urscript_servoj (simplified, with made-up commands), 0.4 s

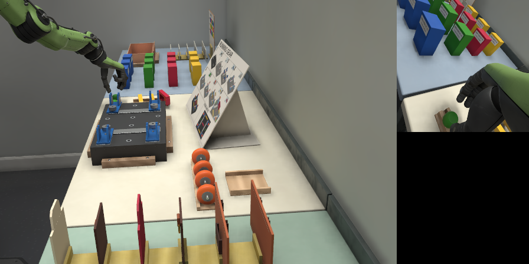R joints 16 28 53 -43 46, 508 -487 63, 0 -1 -100, 67 -74 1, 35, tips 15 22 125, 24 71 125, 6 72 126, -10 40 66. Torso joints 886. Base. Camera -1132 -809 566, 92 0 -39, -1 -100 -3
servoj([0.2715, 0.4822, 0.9246, -0.7453, 0.8106])
rq_move(163)
set_thumb([0.015, 0.022, 0.125])
set_index([0.024, 0.071, 0.125])
set_middle([0.006, 0.072, 0.126])
set_ring([-0.010, 0.040, 0.066])
set_torso([0.886])
set_base([0.000, 0.000, 0.0000])

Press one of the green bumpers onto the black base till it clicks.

servoj([0.3380, 0.4565, 0.7310, -0.6016, 0.7630])
set_ring([-0.010, 0.041, 0.065])
set_base([0.000, 0.000, -0.0003])
